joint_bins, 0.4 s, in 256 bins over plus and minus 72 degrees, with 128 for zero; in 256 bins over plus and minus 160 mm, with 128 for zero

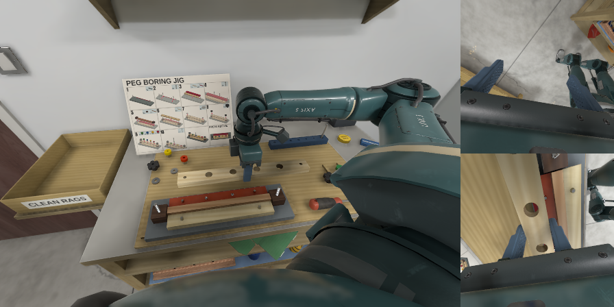R joints 86 72 -88 126 -93 89 -9, 355 -289 124, 0 0 -100, -89 46 0, 39. L joints 47 114 -33 108 111 -100 4, 271 513 289, 0 0 -100, 0 -100 0, 110. Torso joints 433. Base. Head -36 42. Camera 97 -49 508, 60 -44 -67, -59 -81 0

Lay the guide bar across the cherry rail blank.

133 104 125 133 130 129 157 0 129 127 129 128 128 126 128 255 126 128 128 128 128 128
